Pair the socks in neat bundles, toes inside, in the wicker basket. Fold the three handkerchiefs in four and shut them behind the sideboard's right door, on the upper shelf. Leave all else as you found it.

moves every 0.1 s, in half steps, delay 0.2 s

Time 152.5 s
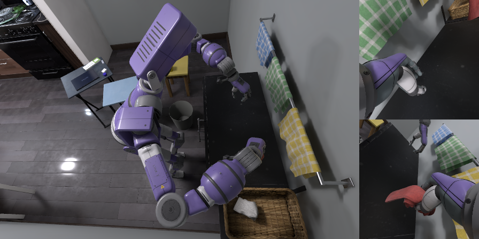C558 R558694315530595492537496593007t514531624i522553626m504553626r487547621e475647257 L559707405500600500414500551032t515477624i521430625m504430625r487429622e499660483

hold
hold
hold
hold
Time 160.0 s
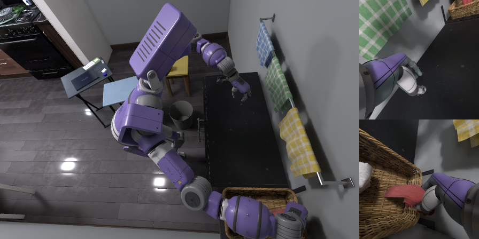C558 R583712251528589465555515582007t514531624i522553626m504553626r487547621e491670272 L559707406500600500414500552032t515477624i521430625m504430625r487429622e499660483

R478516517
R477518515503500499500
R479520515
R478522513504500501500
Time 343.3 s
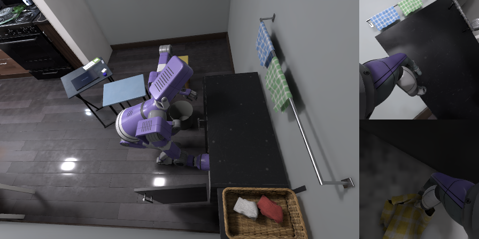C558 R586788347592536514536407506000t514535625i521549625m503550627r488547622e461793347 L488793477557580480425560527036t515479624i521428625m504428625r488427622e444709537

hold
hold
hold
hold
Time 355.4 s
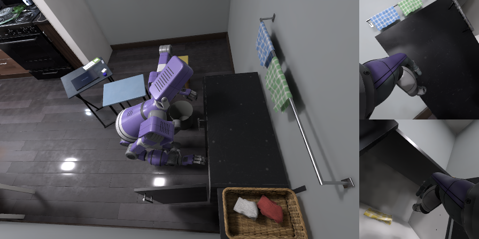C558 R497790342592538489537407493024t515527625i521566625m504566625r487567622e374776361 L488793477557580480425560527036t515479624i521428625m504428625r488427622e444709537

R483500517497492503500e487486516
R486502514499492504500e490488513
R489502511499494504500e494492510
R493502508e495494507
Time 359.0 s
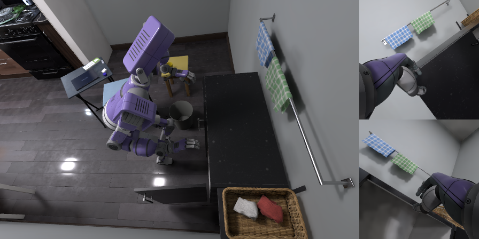C558 R492734348592540497540408498024t515527625i521566625m504566625r487567622e367727358 L488737477558579480425561527036t515479624i521428625m504428625r488427622e428657538

R500460500e499464497 L501460498e493462502
R500460500e499464497 L500460500e491460501
R500460500e497464497 L500460500e491460501
R500464500e499464497 L500464500e493464502
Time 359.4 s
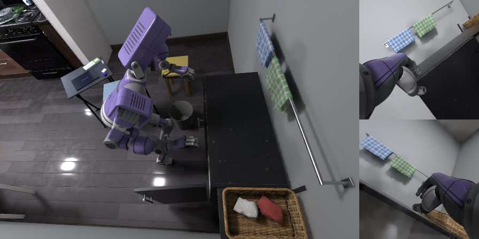C558 R492726348592540497540408498024t515527625i521566625m504566625r487567622e366719357 L488730477558579480425561527036t515479624i521428625m504428625r488427622e427649538

R500474500499500502500e501466498 L500474500499500502500e493474502
R500482500e499476497 L500482500e493482502
R500492500e499488497
Re499498497
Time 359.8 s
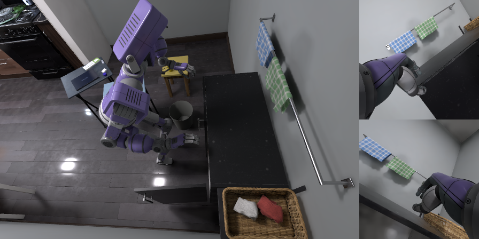C558 R492720348591541497541409499024t515527625i521566625m504566625r487567622e366712357 L488723477557580479425560527036t515479624i521428625m504428625r488427622e425643538

hold
hold
L500496500
hold
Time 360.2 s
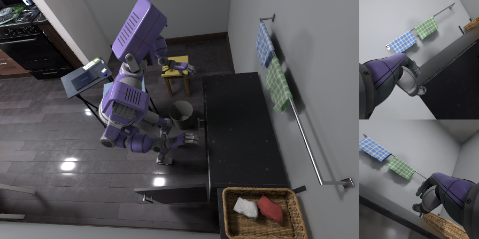C558 R492720348591541497541409499024t515527625i521566625m504566625r487567622e366712356 L488723477557580479425560527036t515479624i521428625m504428625r488427622e425643538

R504490500t500495500i500505500m500506500r500505500 L508496495501500498500t500501500i500499500m500499500r500499500
R513478501501500498500t500493500i500507500m500507500r500507500 L525492486498498495500
R525464503501500496500 L544486476495496490500
R535450505500500496500 L561480466495494485500
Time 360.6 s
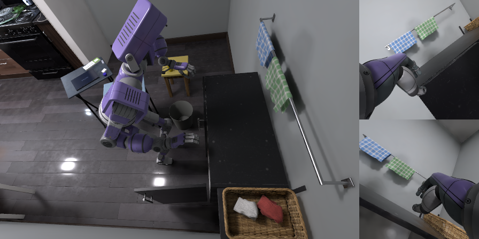C558 R493718348591540497540409499033t515523625i521571625m504571625r487571622e367713356 L491722476558579479426562526037t515480624i521427625m504427625r488426622e425645539

R539444504500500496500 L569474460496494483500
R542440503500500494500 L569470460496494481500
R542442503500500494500 L566468461495494481500
R543442504500500494500 L565466459494494483500
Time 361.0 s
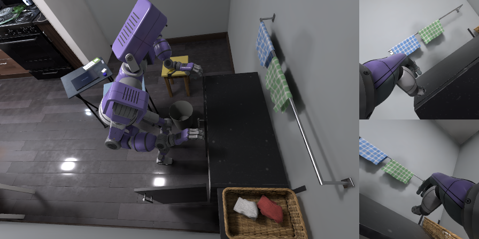C558 R501706349593537497537407498038t515520625i521573625m504573625r487574622e374717354 L505717468568570480433571521038t515480624i521427625m504427625r488426622e426660538

R543444504500502494500 L563466460494494483500
R543446506498502495500 L559464463494494483500
R543444506498500495500 L555460463496492483500
R545444505500500494500 L552454460497492486500
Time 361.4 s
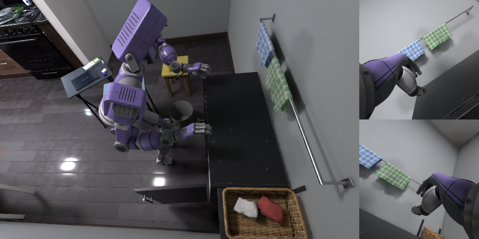C558 R512693350594533496533406499038t515520625i521573625m504573625r487574622e387723352 L521708459579559481443581514038t515480624i521427625m504427625r488426622e430677534

R545444505500500494500 L548448459499494487500
R547444505500500496500 L544444457499494487500e546542464
R547442505500500496500 L539442455498494489500e551536462
R547440505500500496500 L537438454496494488500e553536456
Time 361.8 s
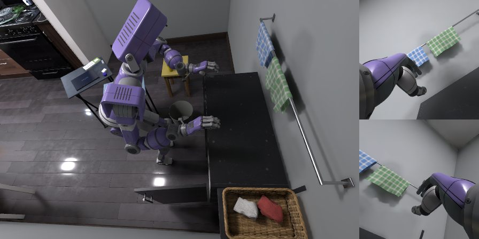C558 R522680352596529496529404499038t515520625i521573625m504573625r487574622e403727349 L532696450585550485451586510038t515480624i521427625m504427625r488426622e438689526

R545442505500500496500 L535436454499494487500e553532452
R547440507500500496500 L533432453499494487500e557526447
R548442508500500496500 L533432453498494489500e560522444
R549446506500500496500 L533434453498494489500e561516442
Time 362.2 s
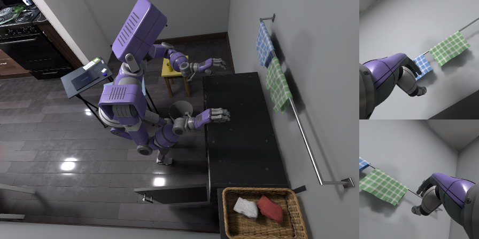C558 R531669353596526496526404499038t515520625i521573625m504573625r487574622e422727347 L539684442589543488458590507038t515480624i521427625m504427625r488426622e451696516

R551446507500500494500 L534430451497494486500e561510438
R552452505 L535436454497494486500e556504438
R552456505500498496500 L537440454499494487500
R554460506500498496500 L541440454498494489500
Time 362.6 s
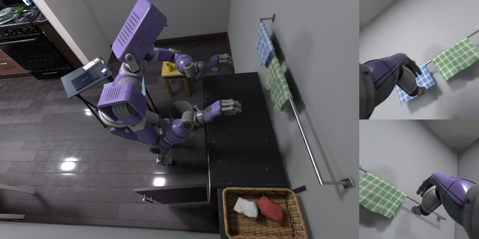C558 R543657355597523496523403499038t515520625i521573625m504573625r487574622e439723347 L547669432593534492466594504038t515480624i521427625m504427625r488426622e464698503

R556466505500500496500 L544444457498494489500
R556472505500500494500 L549450461499494487500
R559476503 L556456462498496489500e543480444
R564480501499500497500 L560460461497498490500e541472449
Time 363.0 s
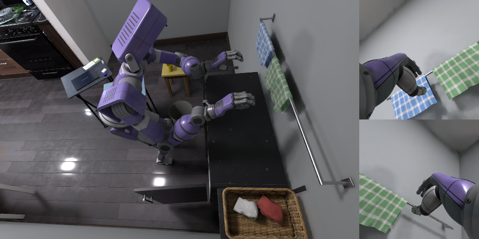C558 R556649356598519496519402499038t515520625i521573625m504573625r487574622e452718349 L559655422597525496475597502038t515480624i521427625m504427625r488426622e475697489

R568484501499500497500 L565462461499500491500
R570486501 L567466460500502494500
R563490499501500498500 L561474466500500494500
R550494498 L549480474500500496500
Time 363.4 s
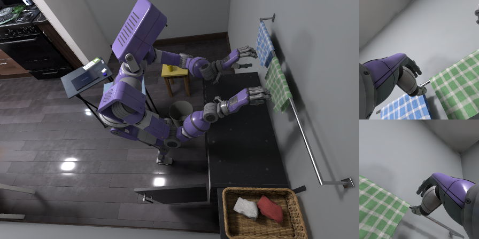C558 R570646357598518496518402499038t515520625i521573625m504573625r487574622e463711351 L572648414598520496480598501038t515480624i521427625m504427625r488426622e484691478

R534498500 L533486483499502497500
L514494492
R502498501
hold
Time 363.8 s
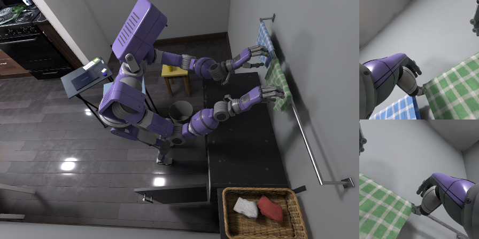C558 R577645357598517496517402499038t515520625i521573625m504573625r487574622e468707353 L579645410598517496483598501038t515480624i521427625m504427625r488426622e487687471

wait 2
R504502500 L504502500
R511502500 L511502500
R518502498 L517502500e506490496
R520504499 L522504500e507488494
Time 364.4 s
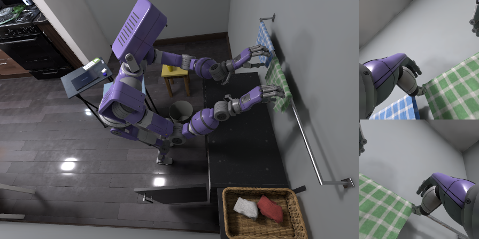C558 R578645357598518496517402499038t515520625i521573625m504573625r487574622e469707353 L580645410598517496483598501038t515480624i521427625m504427625r488426622e487687471

R522504500 L522504498e505490491
R522504498 L520504497
R522504498 L520504497
R522504498 L522504500
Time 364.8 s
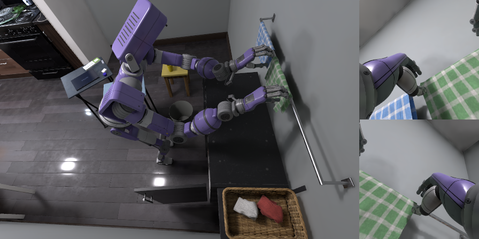C558 R583646356598517496517402499038t515520625i521573625m504573625r487574622e471704354 L584646410598517496483598501038t515480624i521427625m504427625r488426622e488685469

R520502499 L523504500
R520504499 L522502500
R518502498 L518502498
R513502499 L513502499
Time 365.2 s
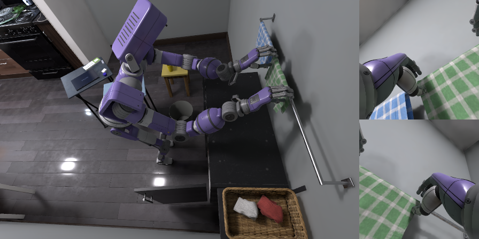C558 R587647356598518496518402499038t515520625i521573625m504573625r487574622e474702355 L589647410598517496483598501038t515480624i521427625m504427625r488426622e489684467

R507502498
hold
hold
hold
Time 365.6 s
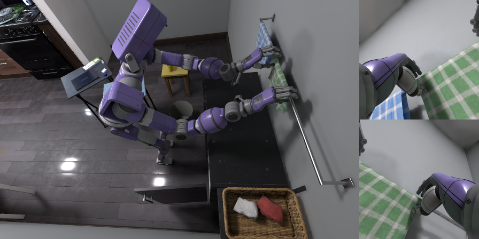C558 R590647356598518496518402499038t515520625i521573625m504573625r487574622e475701355 L592647410598517496483598501038t515480624i521427625m504427625r488426622e490683465

Rt500503500i500499500m500499500r500498500 Lt500498500i500501500m500502500r500502500
Rt500507500i500496500m500495500r500494500 Lt500495500i500504500m500505500r500505500
Ri500496500 Lt500495500m500505500r500505500
Rt500506500i500496500m500495500r500494500 Lt500496500i500504500m500505500r500505500
